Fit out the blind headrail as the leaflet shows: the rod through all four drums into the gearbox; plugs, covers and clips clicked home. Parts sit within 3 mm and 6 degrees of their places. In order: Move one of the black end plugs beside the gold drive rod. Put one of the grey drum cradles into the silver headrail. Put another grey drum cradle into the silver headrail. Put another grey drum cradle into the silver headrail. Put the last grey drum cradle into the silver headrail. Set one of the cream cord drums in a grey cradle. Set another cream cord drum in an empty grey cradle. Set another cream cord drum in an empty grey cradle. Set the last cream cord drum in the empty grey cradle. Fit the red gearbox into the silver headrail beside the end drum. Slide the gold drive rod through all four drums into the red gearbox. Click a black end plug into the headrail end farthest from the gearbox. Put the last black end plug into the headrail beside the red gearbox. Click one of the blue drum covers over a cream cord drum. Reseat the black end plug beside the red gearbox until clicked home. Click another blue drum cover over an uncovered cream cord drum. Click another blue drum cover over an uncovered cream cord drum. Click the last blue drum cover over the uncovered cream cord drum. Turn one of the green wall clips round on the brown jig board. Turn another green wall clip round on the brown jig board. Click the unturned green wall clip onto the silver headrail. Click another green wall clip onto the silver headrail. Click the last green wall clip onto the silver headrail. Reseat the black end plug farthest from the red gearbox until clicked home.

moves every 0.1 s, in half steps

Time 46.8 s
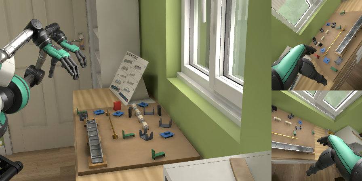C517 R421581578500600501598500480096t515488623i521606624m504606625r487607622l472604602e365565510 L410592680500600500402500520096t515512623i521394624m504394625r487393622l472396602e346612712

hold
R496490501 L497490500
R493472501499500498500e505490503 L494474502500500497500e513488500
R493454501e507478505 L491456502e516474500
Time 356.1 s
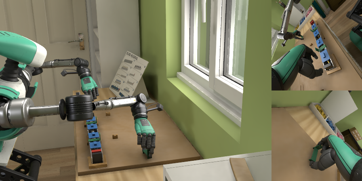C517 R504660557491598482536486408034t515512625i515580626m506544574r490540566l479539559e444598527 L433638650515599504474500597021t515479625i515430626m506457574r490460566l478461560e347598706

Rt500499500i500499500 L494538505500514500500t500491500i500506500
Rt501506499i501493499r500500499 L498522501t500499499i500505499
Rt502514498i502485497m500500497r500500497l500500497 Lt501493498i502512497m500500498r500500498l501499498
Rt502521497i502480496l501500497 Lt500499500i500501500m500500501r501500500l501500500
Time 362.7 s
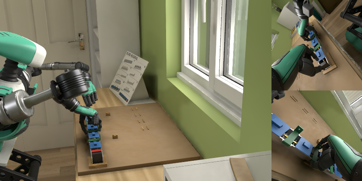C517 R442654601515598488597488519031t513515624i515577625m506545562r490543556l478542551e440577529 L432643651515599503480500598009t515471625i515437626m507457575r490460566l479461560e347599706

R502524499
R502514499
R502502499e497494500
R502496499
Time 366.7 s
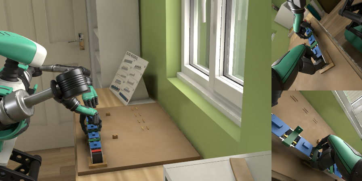C517 R442653602513598488598489519032t513514624i515576625m506545562r490543556l478542551e440576529 L433650651514599503481500598000t515464624i516442626m507456565r490459557l479459552e347600706

hold
Lm500499499r499498499l500499499
L500494500i503515494
L500484500t501486495i503515495l500499500
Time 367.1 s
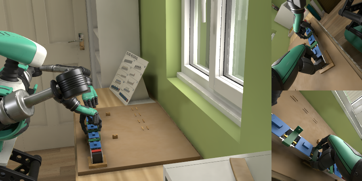C517 R442653602513598488598489519032t513514624i515576625m506545562r490543556l478542551e440576529 L433649651514599503481500598000t515464624i516442626m507455563r490458556l478458551e347600706

L500476500t501487495i502514495r500499500
L500474500
L500474500
L500474500
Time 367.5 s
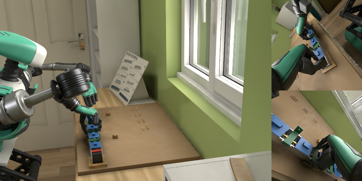C517 R442653602513598488598489519032t513514624i515576625m506545562r490543556l478542551e440576529 L433644651514599503481500598000t515464624i516442626m507455563r490457556l478458551e347599706

L500474500t501488496i502513495
L503474500
L503482500498500504500
L506492498496500511500t502488496
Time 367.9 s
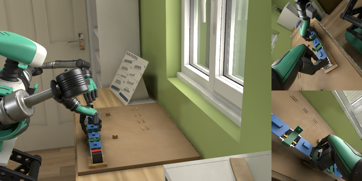C517 R442653602513598488598489519032t513514624i515576625m506545562r490543556l478542551e440576529 L433639652513599503481500598000t515464624i516442625m507455563r490457556l478458551e348598706

L506500498497500512500
hold
hold
hold
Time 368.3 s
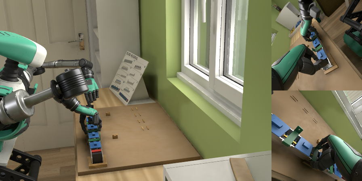C517 R442653602513598488598489519032t513514624i515576625m506545562r490543556l478542551e440576529 L433639651508600501481500598000t515464624i516442625m507455563r490457556l478458551e351598706

hold
L501500502
hold
L500502503
hold
L500500500
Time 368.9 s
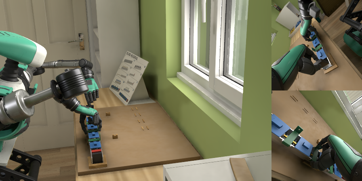C517 R442653602513598488598489519032t513514624i515576625m506545562r490543556l478542551e440576529 L433640652508600501481500598000t515464624i516442625m507455563r490457556l478458551e351598706

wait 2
L502502499496498501500
L503504500494498502500
L501508502496498501500
L500510500
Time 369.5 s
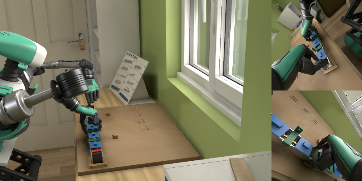C517 R442653602513598488598489519032t513514624i515576625m506545562r490543556l478542551e440576529 L434641652507600499480503598000t515464624i516442625m507455563r490457556l478458551e350598706

L502510499
hold
L503504500
L501504502
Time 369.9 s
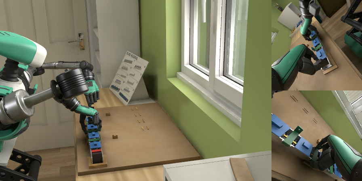C517 R442653602513598488598489519032t513514624i515576625m506545562r490543556l478542551e440576529 L434642651507600498479503598000t515464624i516442625m507455563r490457556l478458551e351598706

L500508500500500497500
L496510498501500494500
L494510499501500492500
L494510499503500490500
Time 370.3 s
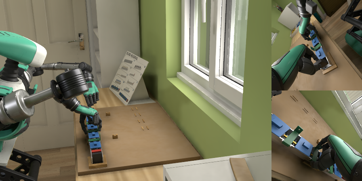C517 R442653602513598488598489519032t513514624i515576625m506545562r490543556l478542551e440576529 L433644651511599499480503598000t515464624i516442625m507455563r490457556l478458551e348599706

L496510498503500495500
L499510496506500498500
L501510494507500499500
L502512496508500501500
